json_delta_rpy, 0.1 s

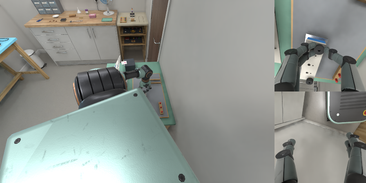R 184 -265 627, 3 -4 -100, 2 100 -4, 126, tips 0 -75 146, 12 74 147, -12 74 147. L 370 529 938, 1 0 -100, 98 -21 1, 18, tips 0 17 144, 12 -18 146, -12 -18 146. Base. Head 65 54. Camera 83 68 1682, 25 53 -81, 90 -43 0

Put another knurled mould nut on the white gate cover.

{"left": {"position": {"x": 0.1, "y": 0.0, "z": -0.4}, "rotation": {"roll": 0.1, "pitch": -0.1, "yaw": -12.0}, "grip": 0.03}}
